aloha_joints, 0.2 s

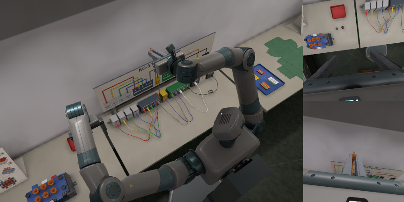R joints 153 -3 -80 76 81 -98 78, 500 140 853, 94 0 -34, 0 -100 0, 10. L joints 0 125 17 91 127 -103 11, 428 551 542, 0 0 -100, 0 -100 0, 128. Torso joints 786. Base. Camera -134 508 1513, 50 -28 -82, -53 -85 -4
[-0.003, 2.189, 0.300, 1.585, 2.212, -1.801, 0.190, 1.00, 2.671, -0.056, -1.400, 1.327, 1.407, -1.714, 1.364, 0.08, 0.786, 0.000, 0.000, 0.000]

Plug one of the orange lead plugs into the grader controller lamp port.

[-0.003, 2.189, 0.299, 1.586, 2.212, -1.802, 0.190, 1.00, 2.672, -0.056, -1.400, 1.327, 1.407, -1.715, 1.364, 0.00, 0.786, 0.000, 0.000, 0.000]
